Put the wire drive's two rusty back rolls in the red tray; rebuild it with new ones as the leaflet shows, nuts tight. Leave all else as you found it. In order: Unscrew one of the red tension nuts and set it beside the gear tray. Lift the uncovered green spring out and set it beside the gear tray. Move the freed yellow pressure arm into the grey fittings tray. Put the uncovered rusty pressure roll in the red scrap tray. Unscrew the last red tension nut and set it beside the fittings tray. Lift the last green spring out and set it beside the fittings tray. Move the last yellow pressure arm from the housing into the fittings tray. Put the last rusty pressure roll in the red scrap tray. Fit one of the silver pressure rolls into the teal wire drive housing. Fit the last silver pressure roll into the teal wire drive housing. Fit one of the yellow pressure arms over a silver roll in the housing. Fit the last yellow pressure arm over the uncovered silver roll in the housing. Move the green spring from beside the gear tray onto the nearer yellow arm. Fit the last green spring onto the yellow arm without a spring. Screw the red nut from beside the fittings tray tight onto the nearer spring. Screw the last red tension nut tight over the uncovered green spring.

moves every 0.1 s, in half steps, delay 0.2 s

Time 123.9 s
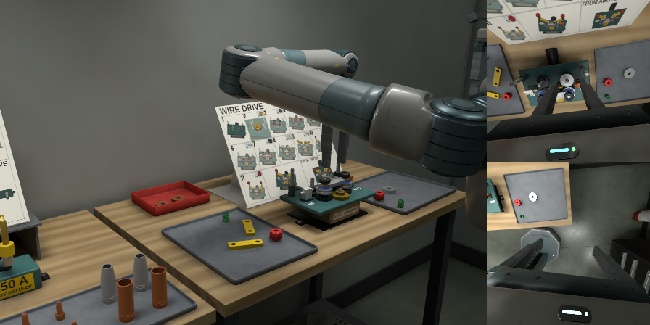C517 R674549583500600500589500546128e751514572 L562593558500600500577500564054e501527498

L620526573e600508600
L623558575500500500504e606528600
L618578573
L614590570
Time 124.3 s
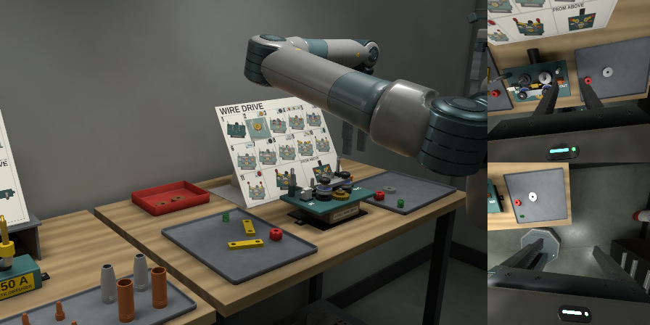C517 R674550583500600500589500546128e751514572 L580590569500600499577501564052e514522511

L610598568
L602602562
L591602555
L571592542
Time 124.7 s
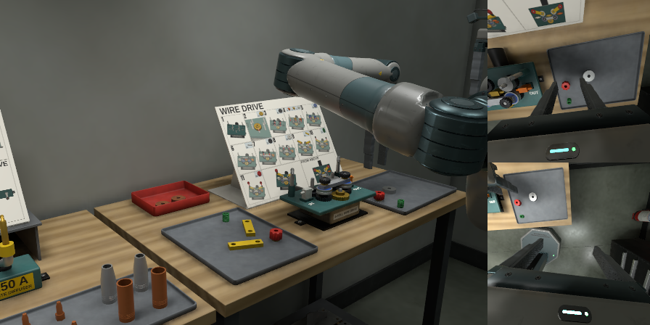C517 R674549583500600500589500546128e751514572 L598605581499600499577501564056e531530526

L548574527
L525550515
L510528505
hold
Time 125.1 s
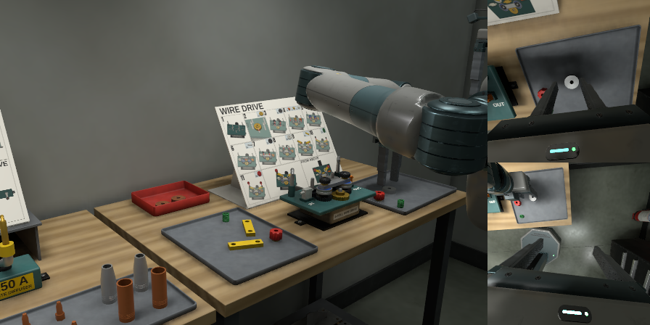C517 R674549583500600500589500546128e751514572 L610619588499600499577501564056e545540534

hold
hold
hold
L500510498
L502520498
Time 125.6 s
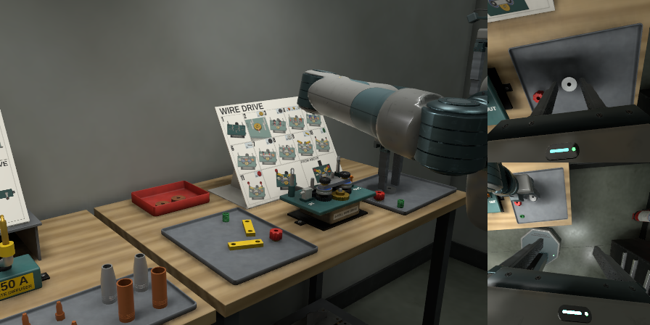C517 R674549583500600500589500546128e751514572 L611622589500600500577500564056e546542535

L502520498
L502512498500500500460
L500504498500500500460
L498500498500500500461
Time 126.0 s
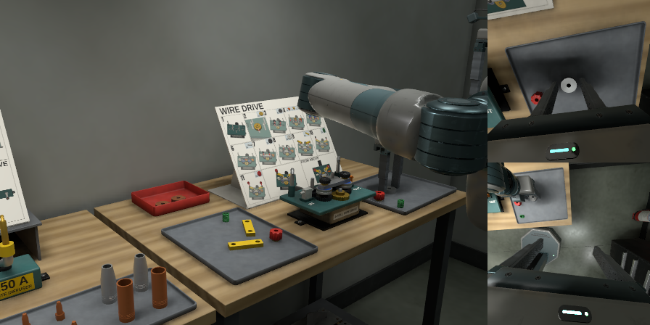C517 R674549583500600500589500546128e751514572 L611624589500600500577500564056e547544535

hold
L496496496
L487472491
L475444481
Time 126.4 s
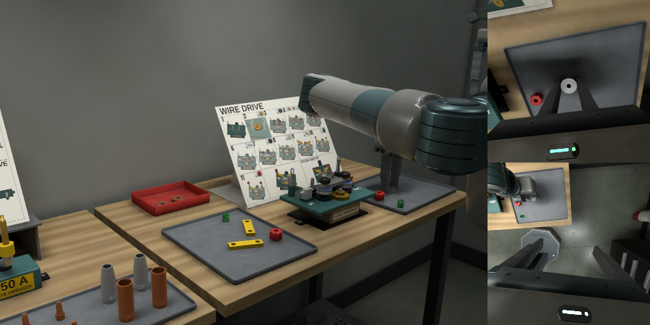C517 R674549583500600500589500546128e751514572 L611625589500600500577501564039e547544535

L452416465
L429404448
L408406435
L396414426e396444434
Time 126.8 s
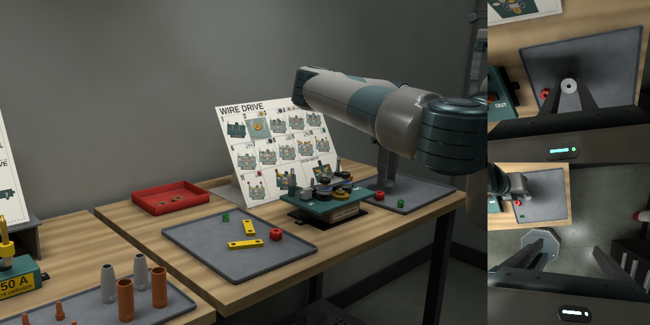C517 R674550583500600500589500546128e751514572 L606616586500600500577500564039e542540533

L389422422e393448424
L385428419
L383436417
L381442417
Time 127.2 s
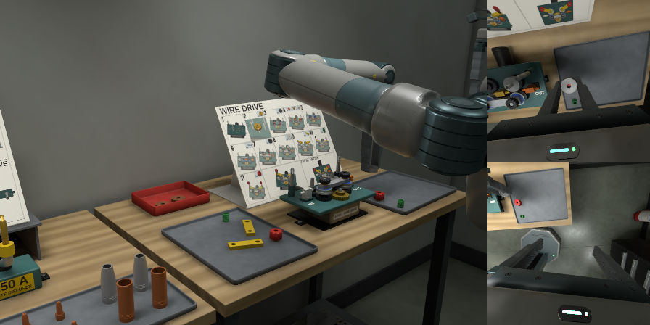C517 R674549583500600500589500546128e751514572 L590603575500600501577500564039e525530523

L379448415
L377456413
L375468411e409490383
L375480413e415500381
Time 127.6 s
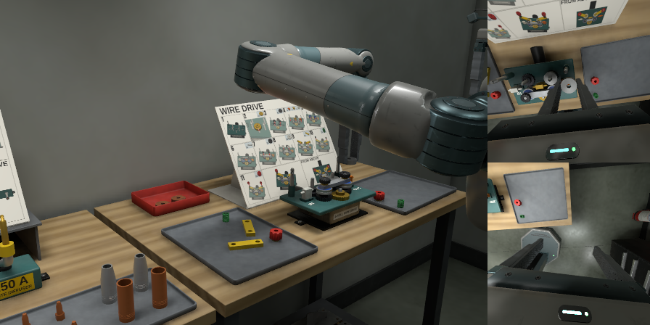C517 R674549583500600500589500546128e751514572 L570593562500600500577500564039e508525507

L389502420e428512392
L408524435e443524411
L439538455e463528442
L467542476e480526471
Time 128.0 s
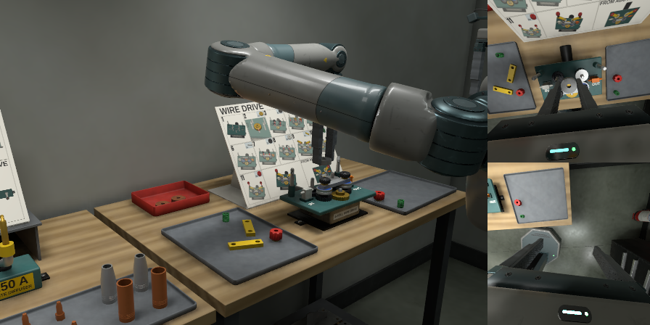C517 R674549582500600500589500546128e751514572 L551591548500600500577500564039e494524488

L487528489500500500500
L498514496
hold
hold
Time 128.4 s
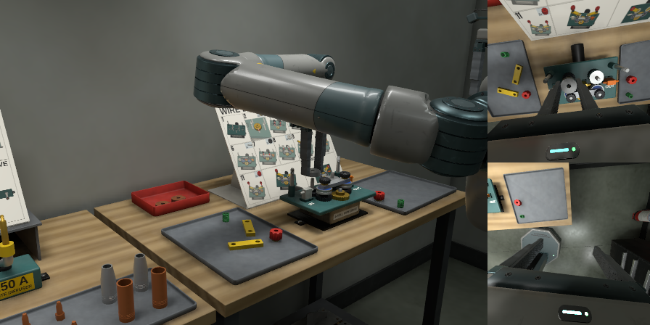C517 R674549583500600500589500546128e751514572 L545597544500600500577500564039e489528480

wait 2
L500500498
L500502496
L500510496
L500518496
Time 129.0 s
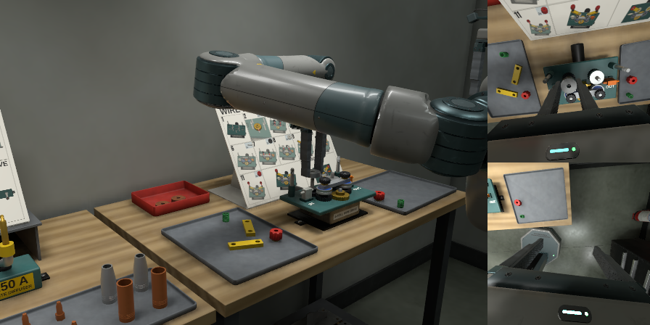C517 R674549583500600500589500546128e751514572 L545598544500600500577500564039e489529480

L500528498
L500536498
L500536498
L500530498
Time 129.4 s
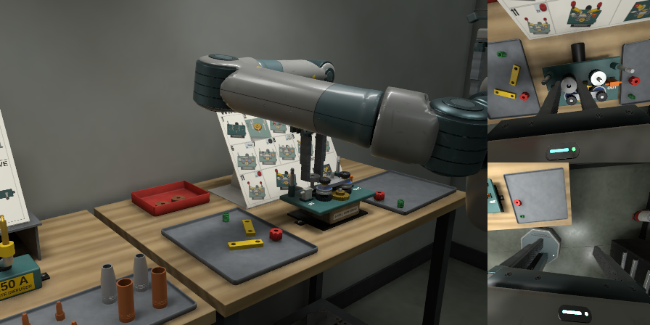C517 R674549583500600500589500546128e751514572 L545601544500600500577500564039e489530480

L500520498
hold
hold
hold
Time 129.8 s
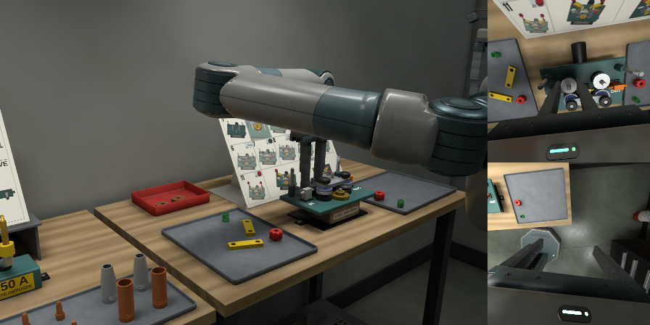C517 R674549583500600500589500546128e751514572 L545606544500600500577500564039e488534481

hold
L500502498500500500514
L500502498500500500510
hold
L500498498
L500480496
